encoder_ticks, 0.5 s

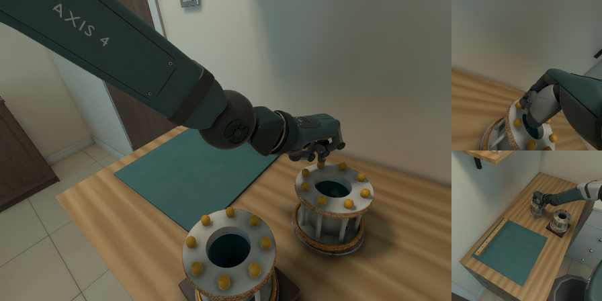R joints 16 41 98 -18 6, 732 -175 143, 38 -5 -92, 87 -33 37, 0, tips 21 44 80, 18 48 125, 6 44 74. Torso joints 619. Base. Camera 403 -362 425, 44 70 -57, 79 -61 -13
2232,2515,3163,1843,2114,0,21,44,80,18,48,125,6,44,74,619,0,0,2048

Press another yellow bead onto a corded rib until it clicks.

2231,2535,3145,1865,2112,0,22,44,80,17,48,125,6,44,74,619,0,0,2048
